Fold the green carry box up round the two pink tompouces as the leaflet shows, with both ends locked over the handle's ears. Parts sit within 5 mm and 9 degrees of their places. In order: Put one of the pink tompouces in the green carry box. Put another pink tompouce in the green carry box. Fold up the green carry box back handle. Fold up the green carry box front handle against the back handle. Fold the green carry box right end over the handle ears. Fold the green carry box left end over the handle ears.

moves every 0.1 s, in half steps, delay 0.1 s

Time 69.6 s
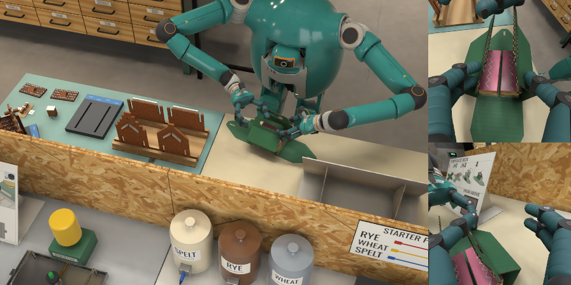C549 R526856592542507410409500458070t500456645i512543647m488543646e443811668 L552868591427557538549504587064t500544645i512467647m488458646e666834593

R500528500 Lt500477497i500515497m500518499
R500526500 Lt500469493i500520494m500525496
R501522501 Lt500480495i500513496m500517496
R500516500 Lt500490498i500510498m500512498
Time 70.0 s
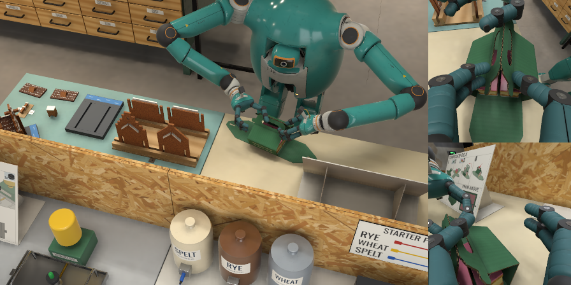C549 R526861592542507410409500458070t500456645i512543647m488543646e444815668 L552868591427557538548503587021t500519641i512484642m488477644e666834594

Lt500501502i500502502m500504501
Lt500505504i500499503m500500502
hold
R500502503 Li500498502m500500501
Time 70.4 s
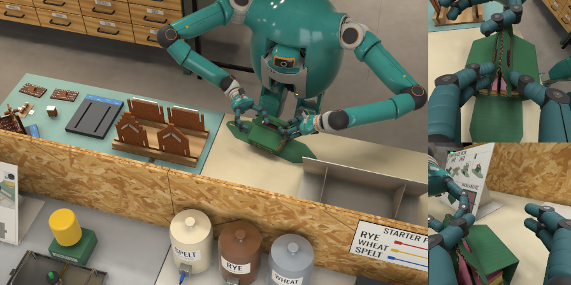C549 R526863592542507410409501458070t500456645i512543647m488543646e444816668 L552868591427557538548503587024t500523644i512485645m488478645e666834594

hold
R500500500
hold
Lt500499500i500501500m500502500
L499500501499498501500t500495499i500504499m500505499
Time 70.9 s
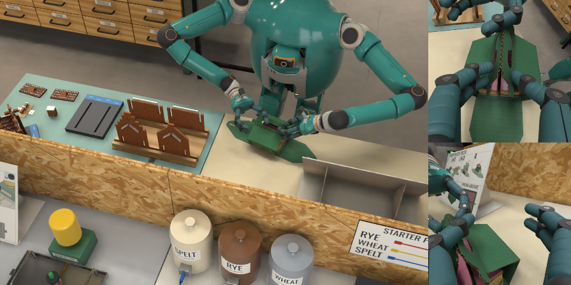C549 R526863592542507410409500458070t500456645i512543647m488543646e444816668 L552868591427557538548503587026t500524645i512483646m488478646e666833594

Lt500491498i500507498m500508498
L500498503499496501500t500490497i500507498m500509498
L501498504497494503500t500490497i500507498m500510497
L501496501497494503500t500490496i500508497m500510497
